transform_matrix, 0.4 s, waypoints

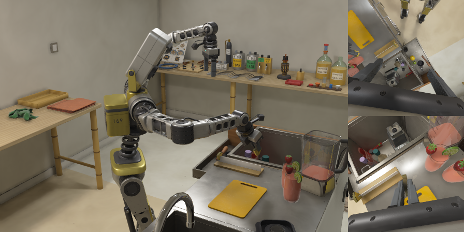R 528 -350 183, 52 24 -82, 40 -91 0, 9. L 403 -24 467, 0 0 -100, 0 100 0, 110. Base. Camera -178 -1889 956, 19 92 -35, 98 -21 -2
right matrix: 0.750 0.404 0.523 0.528 0.329 -0.915 0.235 -0.350 0.574 -0.005 -0.819 0.183; gripper: 0.009
left matrix: -1.000 0.000 0.000 0.403 0.000 1.000 -0.001 -0.024 0.000 -0.001 -1.000 0.467; gripper: 0.110
base: 0.000 0.000 0.000

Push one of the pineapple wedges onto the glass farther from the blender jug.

right matrix: 0.808 0.152 0.569 0.582 0.125 -0.988 0.087 -0.505 0.575 0.001 -0.818 0.203
